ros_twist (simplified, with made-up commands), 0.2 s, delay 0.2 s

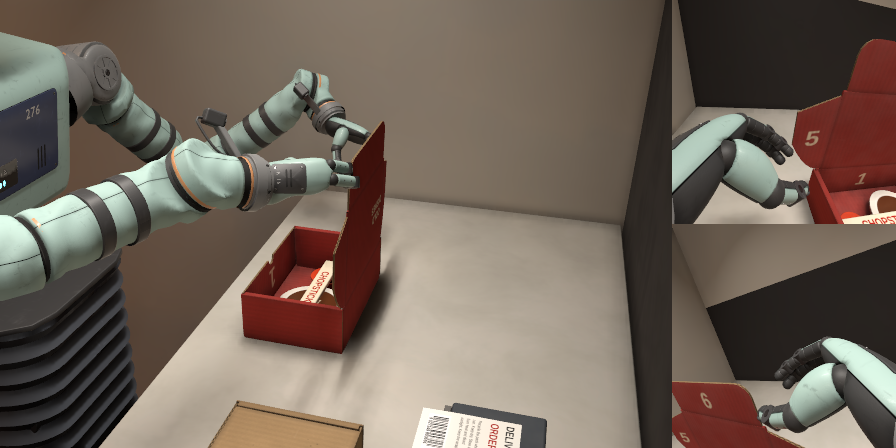R 572 1 1097, 6 90 -42, 99 0 15, 31, tips 13 17 105, 18 61 105, 3 61 105. L 512 350 964, 16 -78 -61, -98 -17 -3, 30, tips 13 -18 104, 18 -61 105, 4 -61 105. Base. Camera 834 -853 1467, -25 86 -44, 96 28 0

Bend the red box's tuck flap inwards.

right_twist: {linear: {x: 0.000, y: 0.109, z: -0.048}, angular: {x: 0.00, y: 0.00, z: 0.00}}
right_gripper: {position: 0.032}
right_thumb: {thumb_x: 0.000, thumb_y: 0.000, thumb_z: 0.000}
right_index: {index_x: 0.000, index_y: 0.000, index_z: 0.000}
right_middle: {middle_x: 0.000, middle_y: 0.000, middle_z: 0.000}
left_twist: {linear: {x: 0.140, y: 0.052, z: 0.049}, angular: {x: -0.61, y: -0.07, z: 0.14}}
left_gripper: {position: 0.030}
left_thumb: {thumb_x: 0.000, thumb_y: 0.000, thumb_z: 0.000}
left_index: {index_x: 0.000, index_y: 0.000, index_z: 0.000}
left_middle: {middle_x: 0.000, middle_y: 0.000, middle_z: 0.000}
cmd_vel: {linear: {x: 0.000, y: 0.000}, angular: {z: 0.00}}
